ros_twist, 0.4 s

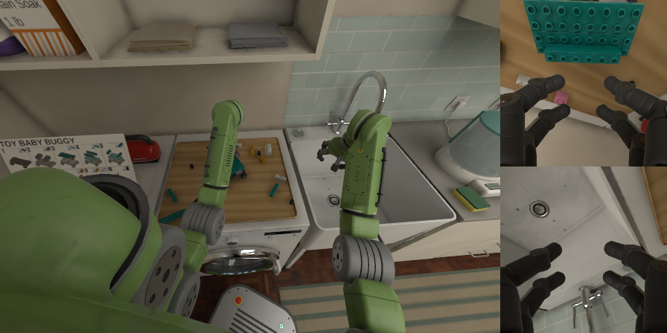R 654 -44 165, 41 11 -91, 7 99 16, 44, tips 18 -30 146, 18 30 146, -18 30 146, -18 -30 146. L 532 369 136, 19 34 -92, -87 49 0, 41, tips 18 29 147, 18 -28 147, -18 -23 147, -18 23 147. Base. Camera 103 34 680, 57 28 -77, 43 -90 0

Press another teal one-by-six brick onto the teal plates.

right_twist: {linear: {x: -0.002, y: 0.003, z: 0.001}, angular: {x: 0.00, y: 0.00, z: 0.00}}
right_gripper: {position: 0.044}
right_thumb: {thumb_x: 0.000, thumb_y: 0.000, thumb_z: 0.000}
right_index: {index_x: 0.000, index_y: 0.000, index_z: 0.000}
right_middle: {middle_x: 0.000, middle_y: 0.000, middle_z: 0.000}
right_ring: {ring_x: 0.000, ring_y: 0.000, ring_z: 0.000}
left_twist: {linear: {x: -0.001, y: 0.004, z: 0.000}, angular: {x: 0.00, y: 0.00, z: 0.00}}
left_gripper: {position: 0.022}
left_thumb: {thumb_x: 0.000, thumb_y: -0.015, thumb_z: -0.005}
left_index: {index_x: 0.000, index_y: 0.018, index_z: -0.007}
left_middle: {middle_x: 0.000, middle_y: 0.022, middle_z: -0.008}
left_ring: {ring_x: 0.000, ring_y: -0.022, ring_z: -0.008}
cmd_vel: {linear: {x: 0.007, y: -0.015}, angular: {z: 0.060}}
